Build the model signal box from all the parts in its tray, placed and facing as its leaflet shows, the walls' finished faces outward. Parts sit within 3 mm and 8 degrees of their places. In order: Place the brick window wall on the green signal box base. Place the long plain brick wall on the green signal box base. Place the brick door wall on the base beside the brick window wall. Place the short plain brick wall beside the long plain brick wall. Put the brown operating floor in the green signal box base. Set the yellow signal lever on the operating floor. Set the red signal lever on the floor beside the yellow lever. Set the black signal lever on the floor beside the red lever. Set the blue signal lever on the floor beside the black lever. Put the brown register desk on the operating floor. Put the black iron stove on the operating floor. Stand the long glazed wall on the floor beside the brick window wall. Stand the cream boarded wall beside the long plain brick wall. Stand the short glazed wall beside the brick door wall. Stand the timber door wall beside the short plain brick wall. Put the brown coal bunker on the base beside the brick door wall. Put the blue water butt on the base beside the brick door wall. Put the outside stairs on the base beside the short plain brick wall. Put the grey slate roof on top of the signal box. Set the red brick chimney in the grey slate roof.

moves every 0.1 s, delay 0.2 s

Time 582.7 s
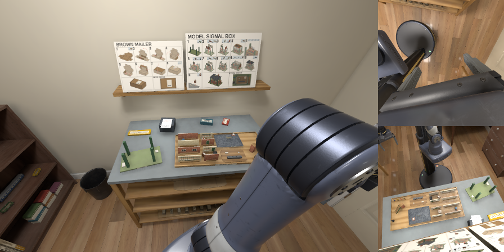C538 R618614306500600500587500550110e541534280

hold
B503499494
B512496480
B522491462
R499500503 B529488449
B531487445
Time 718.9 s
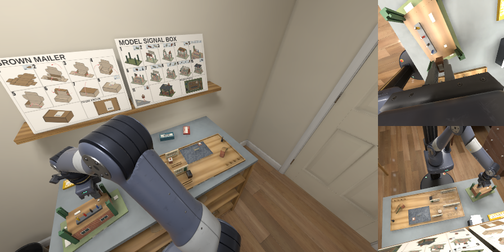C538 R404652323501600500450500587016e472550295

R463511482500490500500
R473524486
R483533491500498501500
R492529497
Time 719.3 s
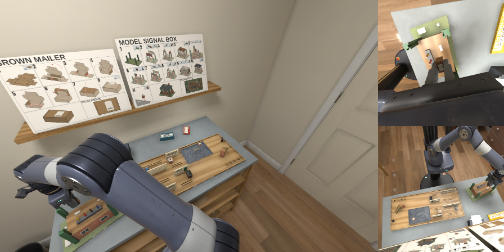C538 R386654315501600500435501576016e461559292

R498519499
R501510499
hold
R502500500
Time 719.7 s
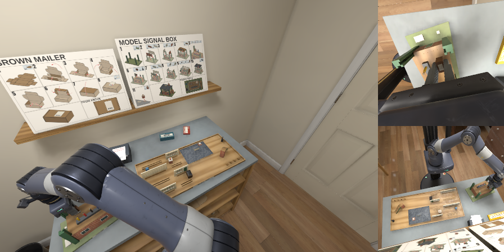C538 R382666314500600500435500576016e454566292

hold
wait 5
R501498500
hold
hold
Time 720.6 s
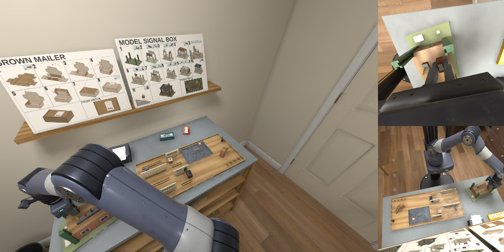C538 R383666314500600500435500576016e454566292

hold
R502501500
R503503500500501500500
R502504501
R501504501
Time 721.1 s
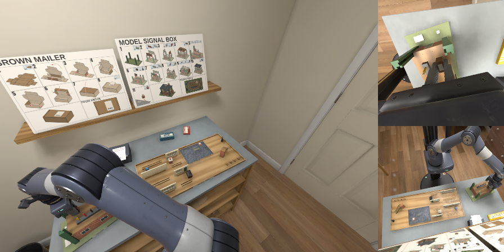C538 R383666314500600500435500576016e454566292

R501504500
R502505499
R501504499
R501501500
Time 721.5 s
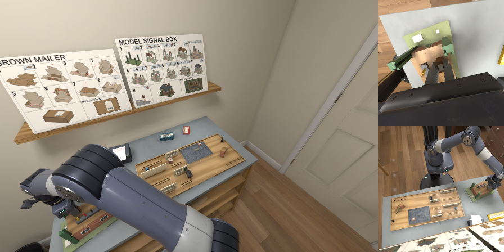C538 R383668314500600500436500576016e453567293

hold
hold
R501500500500500499510
hold
hold
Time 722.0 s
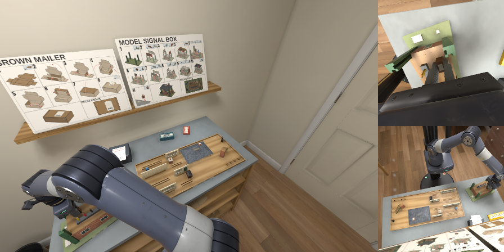C538 R383669314500600500436500576016e453567293

hold
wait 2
R501492500
R501484500
R501481500
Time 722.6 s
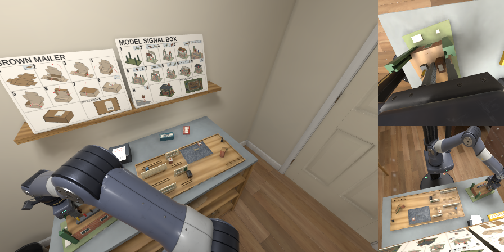C538 R383669314501600500436501576026e453568293

R502483500
R503480501
R506476503500500500497
R513478508500500500497
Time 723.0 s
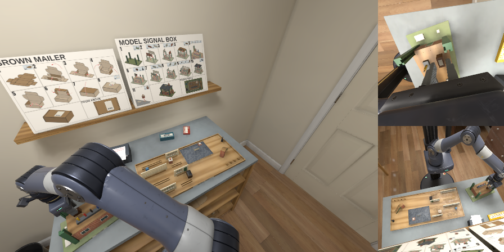C538 R383663314501600500436501576026e455565292

R520482513500502500500
R525490517500507500500
R529497520500511500500
R536502525501514500500
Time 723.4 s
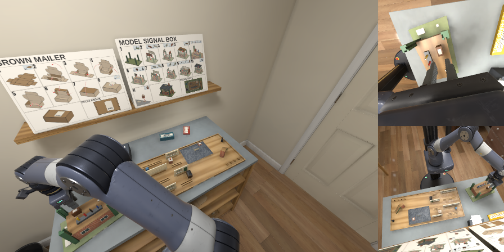C538 R388654317501600500436501577023e460559293

R542503529501515500500
R545503531501515500500
R546504531502516499500
R545504531502517499500
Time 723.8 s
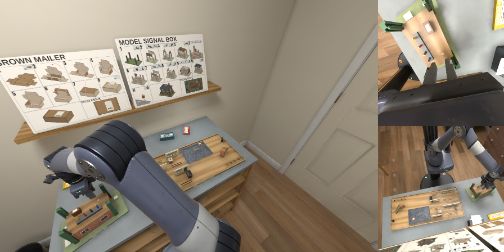C538 R403654327501600500452500588023e469553297

R546504532502518500500
R547503532502518500500
R546503532502519500500
R545504531502519500500
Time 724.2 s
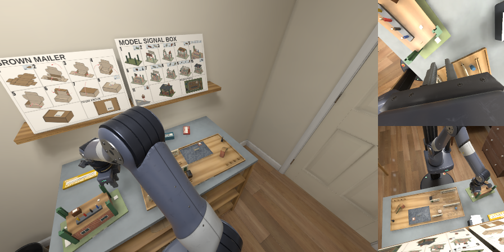C538 R422656341501600502476498597023e479548301

R545504531502520500500
R546504532502521500500
R546504532502521500500
R546503531502521501500
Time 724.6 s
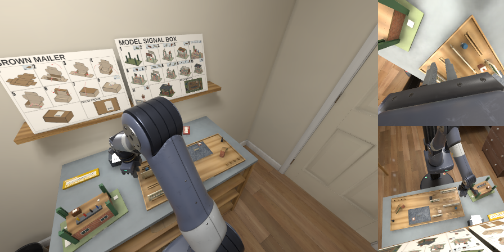C538 R442658355502600504505496600023e487546306

R544503531502521501500
R545504531502521500500
R545504532503521500500
R546504532503522501500
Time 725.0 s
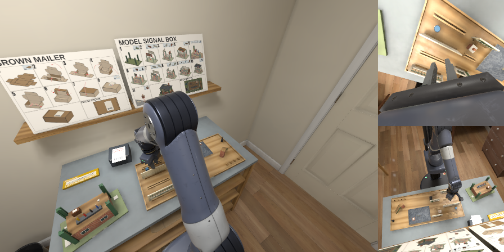C538 R461660368502600506537494593023e495545312

R545504531502522501500
R544504531502522501500
R544504532503522501500
R545504532503521501500
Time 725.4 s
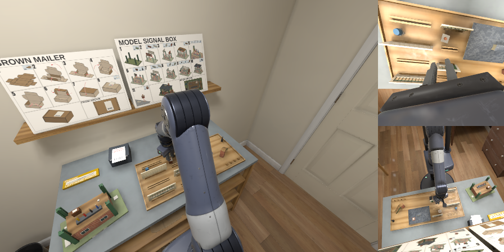C538 R481662382503600508565492576023e503547319

R544504531503521502500
R545504531503521502500
R545504531503520501500
R545504532502520501500
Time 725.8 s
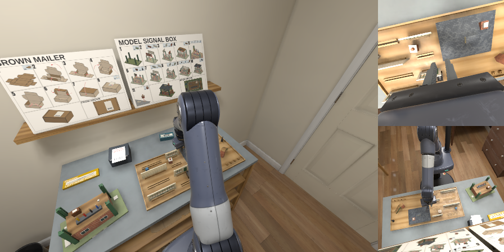C538 R500664396504599510586492551023e511551327

R544504531502520502500
R545504532503519502500
R545504531503518502500
R545504532503518501500
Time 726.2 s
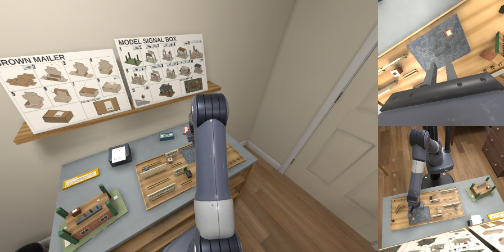C538 R520666409504599512597493522023e519557335

R545504532502518501500
R544504531502516502500
R546504532503515502500
R545504531503514501500
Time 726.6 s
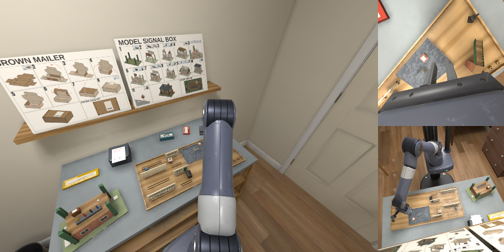C538 R539668423505599514600495495023e528566343

R542504530502513501500
R537504526502511501500
R530505521502509501500
R517508512501505501500
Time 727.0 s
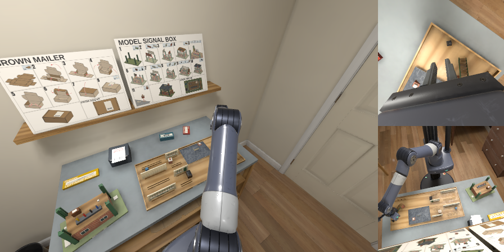C538 R559670436506599515596498474023e538579351

R507511505
R502507501
hold
hold
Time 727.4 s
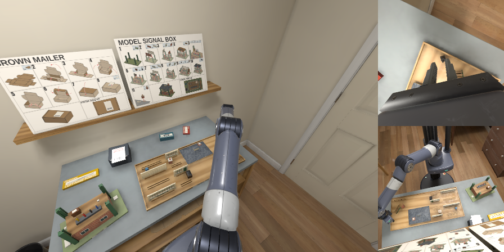C538 R567674443505599516594500466023e543591355

hold
hold
R499499498
R498499498
hold
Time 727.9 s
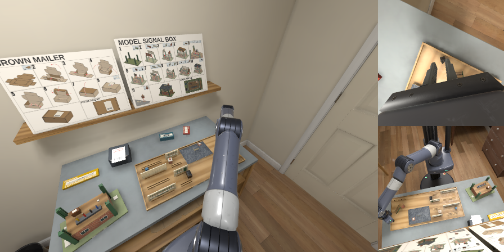C538 R568675443506599516594500466023e543591355

hold
hold
R502504497
R503510496
R502517496
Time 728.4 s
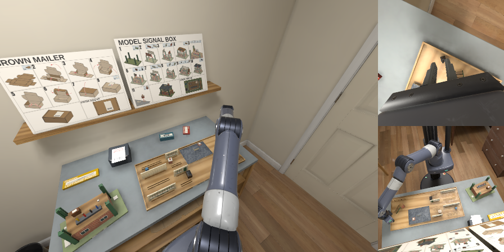C538 R567675442506599516594500466023e543590355

R501521498
R500520499
R500514499
R500507499
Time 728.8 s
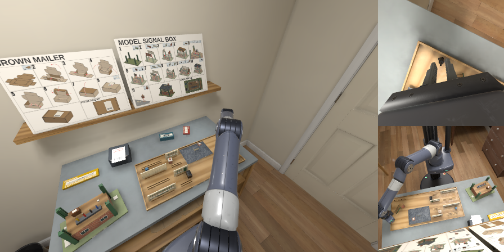C538 R568682441506599516594500466023e543593356

hold
hold
hold
R499498499501500500492
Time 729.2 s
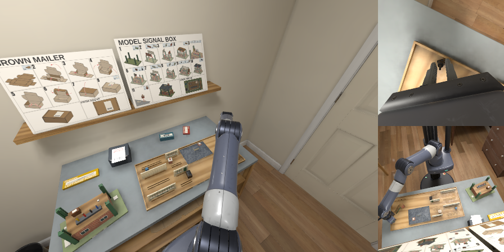C538 R568686442506599516594500466023e544595357

hold
R500499499500500500492
hold
R500500499500500500494
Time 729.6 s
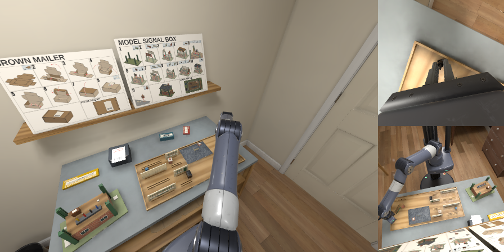C538 R568686442506598517594500466013e543595357

hold
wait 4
R500493499
R500486499
R500482499
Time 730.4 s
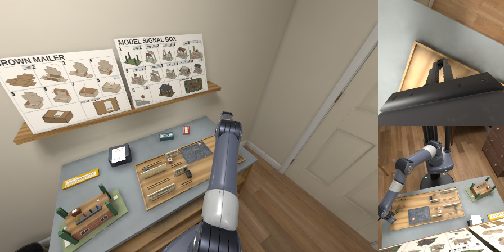C538 R568686442506598517594500466013e544595357

R499483499
R497479498
R494475495
R484474487500498500500
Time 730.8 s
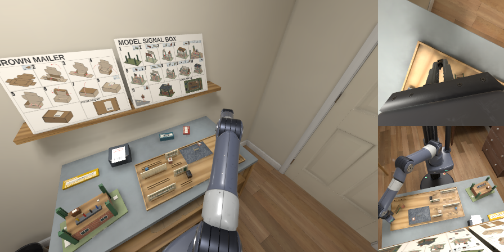C538 R568680441506598517594500466013e543591356

R474479480499496500500
R464487474499495500500
R458494470499494500500
R456496468500493500500
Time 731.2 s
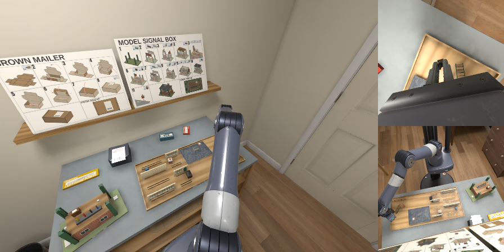C538 R561670437505598517595500469013e539580351

R456496468500493500500
R456497468499493500500
R456497468499493501500
R456497468499492501500
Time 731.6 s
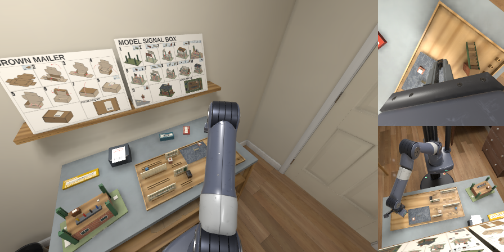C538 R542668424504598517598500478013e530566343

R456497468499492500500
R455497468499491500500
R456497469499491501500
R457497469499491501500
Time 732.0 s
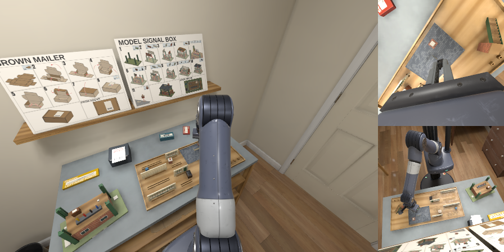C538 R523667411502599516599499489013e521557335

R456497468499491500500
R456497468500491500500
R456497468500491501500
R457497469500490501500
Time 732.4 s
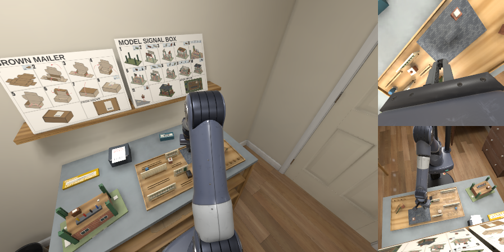C538 R504666398500599515600500503013e513551327

R456497469499490500500
R456497469499491500500
R456497469500491501500
R457497469500490501500
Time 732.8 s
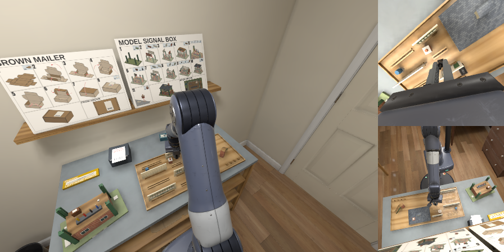C538 R484665385498599515599499517013e505547320

R457497469500490501500
R456497468500491501500
R456497468500491501500
R457498470500491501500
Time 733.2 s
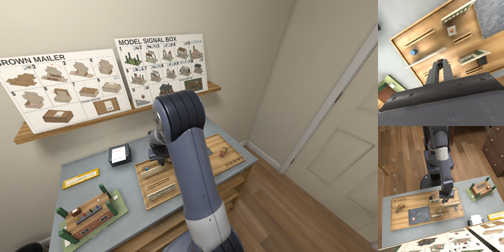C538 R465664372496599515595500531013e497545313

R457498470500491501500
R457497469500491500500
R456497469500492500500
R456497469500492501500
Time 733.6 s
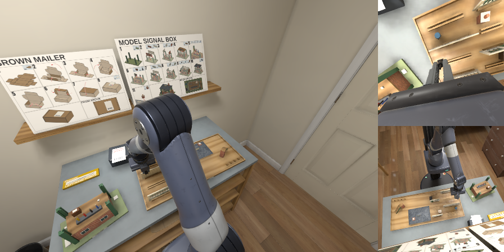C538 R446663358493599515590500543013e490545307

R456497469500492501500
R457497469500493501500
R456498469500493501500
R457497470500493501500
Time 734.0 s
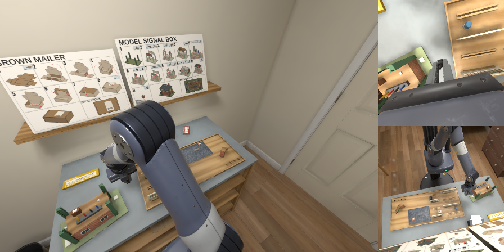C538 R426662345491599514584500554013e482546301

R459498471500494500500
R466499476500496501500
R473501481500496501500
R485505488
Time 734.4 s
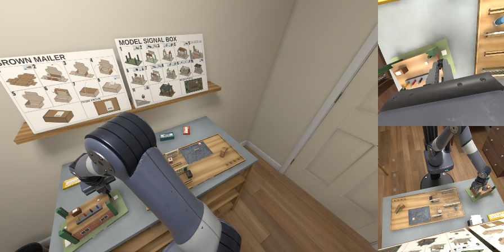C538 R407661332490599514579499562013e472550296

R495508495
R499507499
R500503500
hold
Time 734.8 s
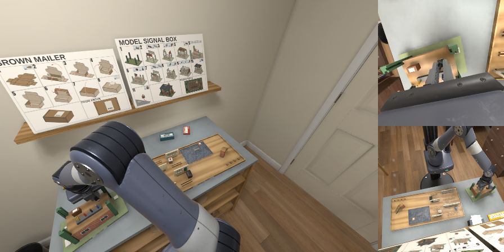C538 R399664327489598513576500565013e468553294

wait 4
R502500501
hold
R502499500
hold
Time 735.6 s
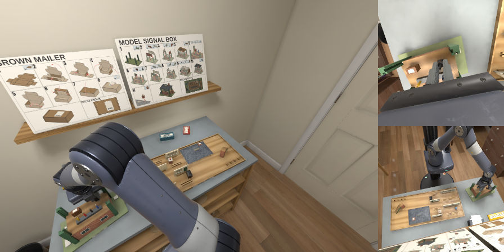C538 R399665327489598513576500565013e467554294

hold
R501500500
R501502500
R502503500500500501500
R502504500
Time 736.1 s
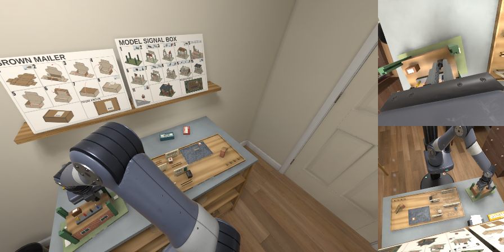C538 R399665327489598513576500565013e467554294

R502504500
R501505500
R501504500
R501503500
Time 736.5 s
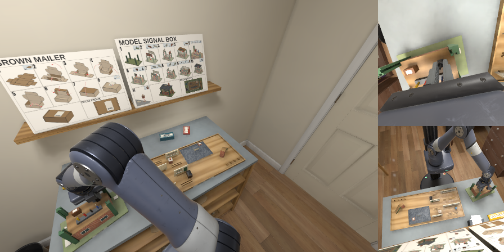C538 R399667327488598513576501565013e467554295

hold
hold
R501500499500500500510
hold
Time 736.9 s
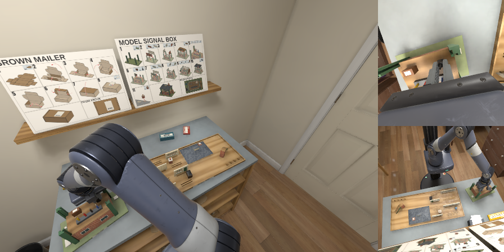C538 R399668327488598513576501565013e466555295

hold
hold
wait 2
R501492500
R501484500
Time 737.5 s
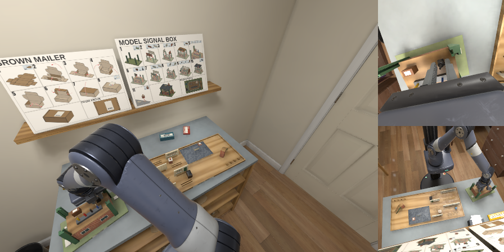C538 R399668327488598513576500565023e466555295

R501479500
R503479501500501500493
R508486502500504500500
R516495503499508501500
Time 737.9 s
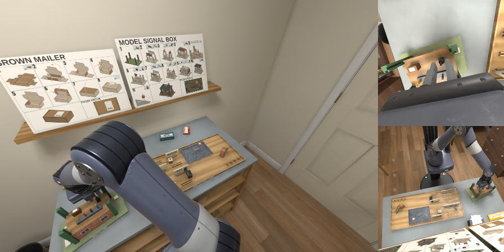C538 R399662327488598513576501564023e468553294

R529502506497515501500
R541506509495523501500
R548508510494531502500
R552509511494537502500
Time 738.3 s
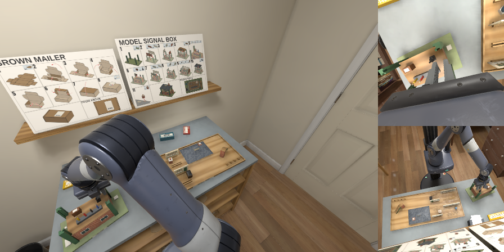C538 R408660329489599512586503551016e473549294

R553509511494540501500
R553509510494543500500
R552508510494543500500
R553509511494543499500
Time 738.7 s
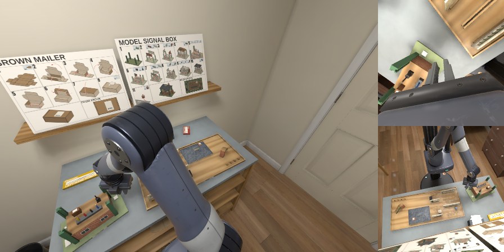C538 R430665333492599508600508496016e482545297

R553509511495542499500
R553509510496540498500
R551508510497536498500
R544508509498528498500
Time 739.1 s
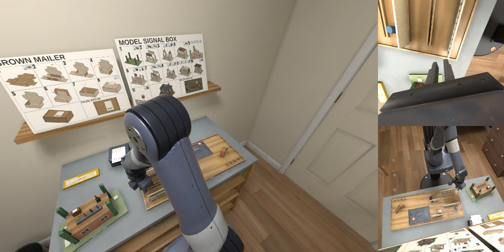C538 R453669338497600503577504437016e490542301

R534506507498519498500
R521503504499511499500
R511501502500505499500
R505501501
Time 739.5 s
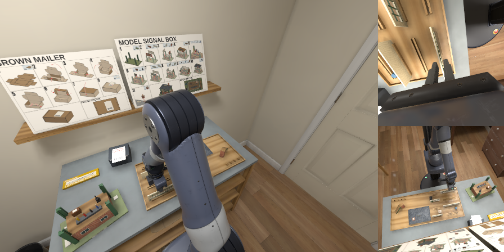C538 R469672341499600500549500413016e497542305

hold
R501500500500500500500
R500499500
hold
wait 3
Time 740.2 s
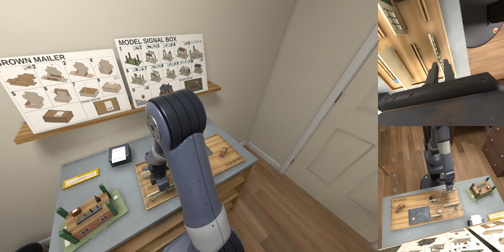C538 R471672341500600500546500411016e498542306

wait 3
R498503500
R497507501
R497512502
R499515501
R500514500
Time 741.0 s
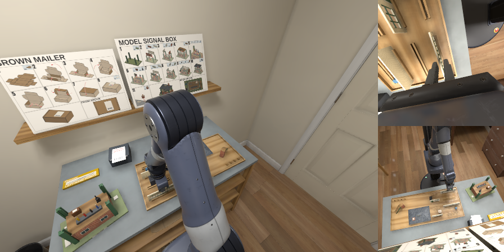C538 R470674342500600500546500411016e496542307

R500510499
R500505500
R501501500
hold
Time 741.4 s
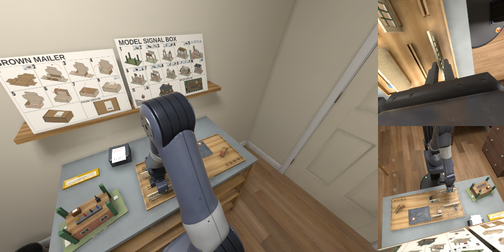C538 R470680342500600500546500411016e493546311

hold
R501499500501500501484
hold
R501500499500500500500
R500500500
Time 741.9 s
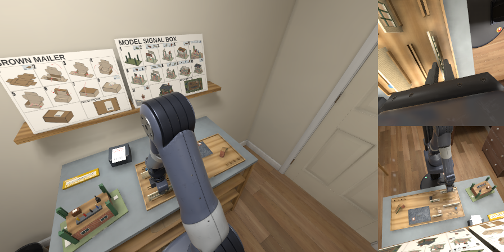C538 R470680342499600501546501411010e493546311

hold
hold
hold
R501493499
R501486499
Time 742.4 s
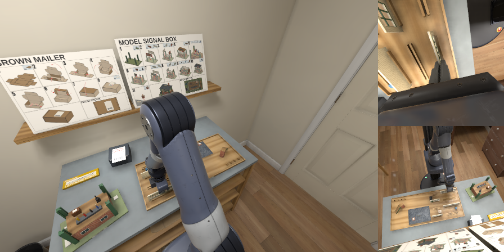C538 R470680342500600500546500411003e493546311

R501484499
R500484500
R497480499
R492476495
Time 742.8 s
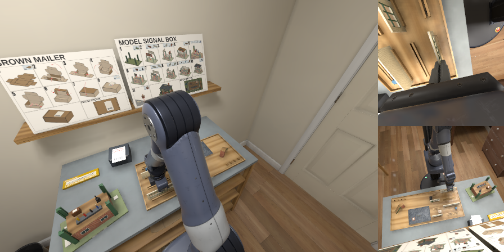C538 R470675342500600500546500411003e495543308

R481476489500499500500
R469476483500498500500
R462477479500497500500
R459478477500496500500
